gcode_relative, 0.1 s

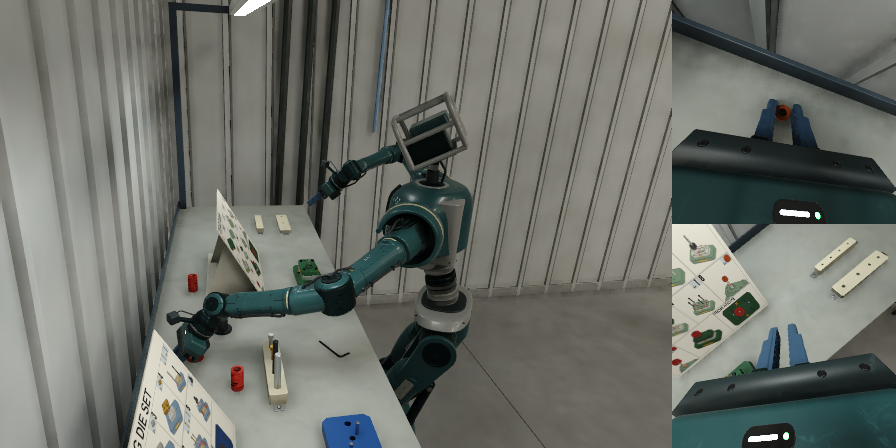R 497 -225 223, 73 1 -69, 1 -100 -1, 13. L 555 625 22, 49 41 -77, 62 -78 -2, 21. Base. Camera -120 1496 817, 27 -90 -35, -95 -31 6

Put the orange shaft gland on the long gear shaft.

T2 G91 G1 X0.2 Y-0.2 Z2.3 A0.0 B0.0 C0.0 S1.4
